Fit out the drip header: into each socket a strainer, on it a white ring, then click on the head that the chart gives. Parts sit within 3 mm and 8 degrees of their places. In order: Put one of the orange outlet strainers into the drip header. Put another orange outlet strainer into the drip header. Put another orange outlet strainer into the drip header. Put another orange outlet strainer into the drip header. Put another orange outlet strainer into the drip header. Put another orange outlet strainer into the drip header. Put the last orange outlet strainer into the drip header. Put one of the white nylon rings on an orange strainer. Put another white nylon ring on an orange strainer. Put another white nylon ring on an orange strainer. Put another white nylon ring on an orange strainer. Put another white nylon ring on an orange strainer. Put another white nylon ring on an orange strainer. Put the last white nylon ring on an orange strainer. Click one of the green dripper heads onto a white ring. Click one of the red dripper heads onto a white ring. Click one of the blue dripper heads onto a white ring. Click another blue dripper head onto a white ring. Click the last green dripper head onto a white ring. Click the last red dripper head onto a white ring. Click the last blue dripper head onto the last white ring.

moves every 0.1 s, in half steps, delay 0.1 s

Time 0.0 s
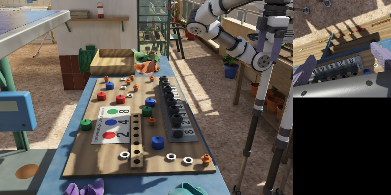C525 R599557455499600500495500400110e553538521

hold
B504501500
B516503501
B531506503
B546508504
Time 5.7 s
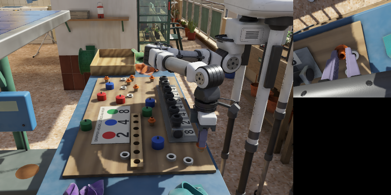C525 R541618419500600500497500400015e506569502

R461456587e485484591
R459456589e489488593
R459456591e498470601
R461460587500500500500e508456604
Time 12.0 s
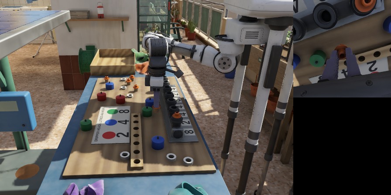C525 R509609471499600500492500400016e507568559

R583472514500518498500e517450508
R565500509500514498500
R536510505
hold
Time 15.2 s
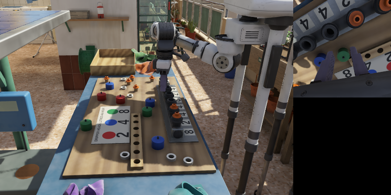C525 R514601489500600500480500402033e519559578

R430518593502504500500
R431518591500504500500e550512558
R433518591500506502500e556492550
R432516593502506502500e548498543
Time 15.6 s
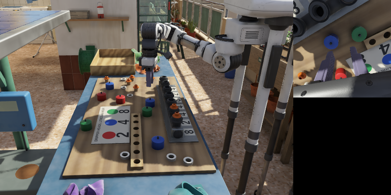C525 R500604509501600500478500403033e530562592

R432516593502506500500
R433518591500506500500
R433518591502506502500
R433518591502506502500
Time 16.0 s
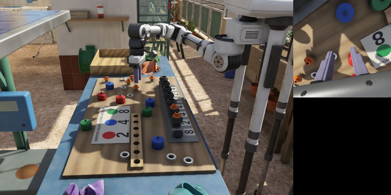C525 R486607528500600500473500404033e538564600

R433516591502508500500
R433516591500508500500
R433518591500506500500
R433518591502506502500
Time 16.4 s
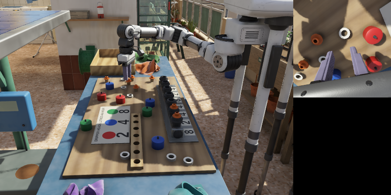C525 R472611547500600500468500405033e541567603

R433518591
R431516591502504500500
R431516591502504500500
R431518589500504502500
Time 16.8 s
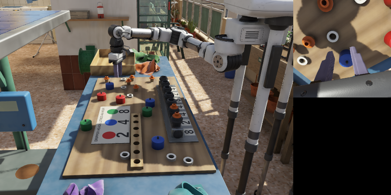C525 R459614567500600500465500406033e540570602

R433520589500504502500
R433522588502504500500
R443524573
R456524554
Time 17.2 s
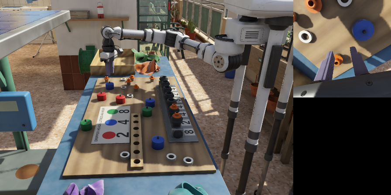C525 R445618586500600500462500407033e533572597

R476516529
R489506509
R498500500
hold
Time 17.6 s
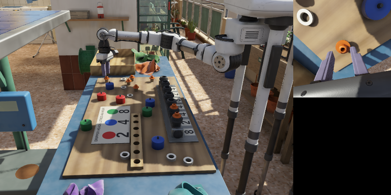C525 R439621594500600500462500407033e528574593

hold
hold
R501512496
R503524496
R503530496
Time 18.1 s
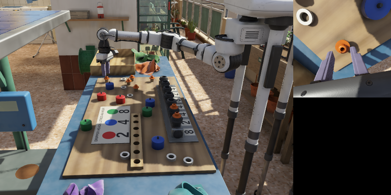C525 R439622593500600500462500407033e529574594

R500522498
R500512498
hold
hold
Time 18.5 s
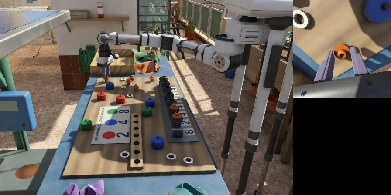C525 R440627593500600500462500407033e529576594

R498500500500500500480
hold
hold
hold
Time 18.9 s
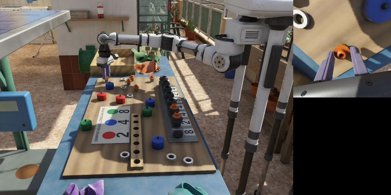C525 R440627593500600500462500407033e529576594

hold
hold
hold
hold
R507474491500500500494
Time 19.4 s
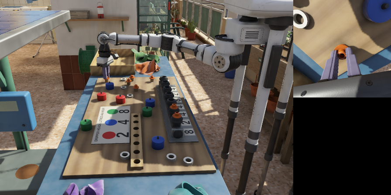C525 R440627593500600500462500407016e529576594

R519448478
R541442453
R560456430
R573470415498500500500
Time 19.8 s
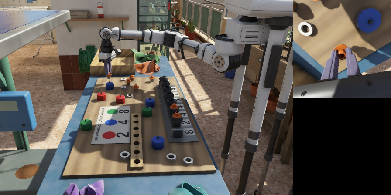C525 R445618586500600501462501407016e532572597

R577478410
R577484410
R578486408
R578486408
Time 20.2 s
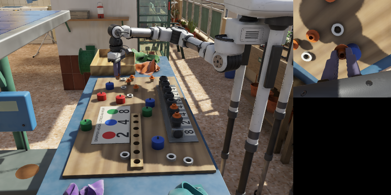C525 R461614568499600501462501407016e541569603

R578486408
R577486410
R577486410498500500500
R578486408
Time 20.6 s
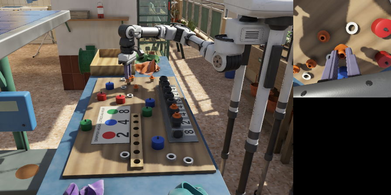C525 R476611549499600501462501407016e545567605

R578486408
R578486408
R578486408
R576488408
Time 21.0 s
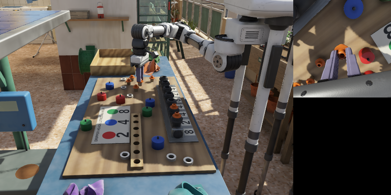C525 R492608530499600501462501407016e544563603

R576486408
R578486408498500498500
R578486408
R578488408
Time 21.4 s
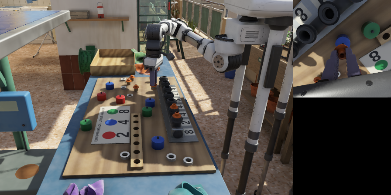C525 R508606511499600501462501407016e537557597

R575492412
R565500424
R551506441
R529506466
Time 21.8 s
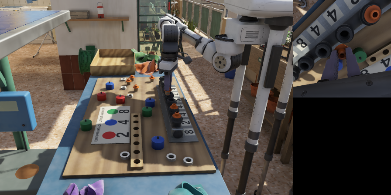C525 R522605495499600501462501407016e528550585

hold
R500500498
hold
hold
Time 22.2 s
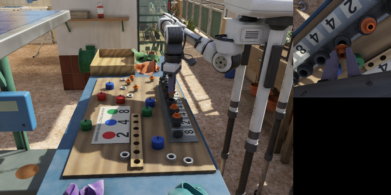C525 R524605492500600501462500407016e525549581

R500508500
R500518500
R500526500
R500528498
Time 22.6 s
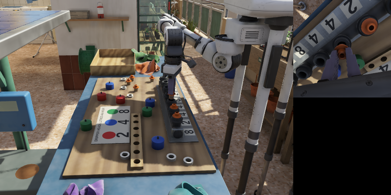C525 R524608491500600501462500407016e525550581

R500530500
R500528500
R500520500
hold
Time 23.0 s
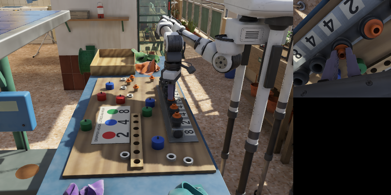C525 R524614491500600501462500407016e524552581

hold
R500500500500500500517
hold
hold
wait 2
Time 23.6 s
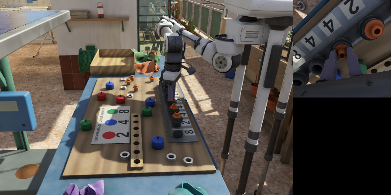C525 R524614491500600501462500407027e524552581

hold
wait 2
R497476506
R490454515
R474448541
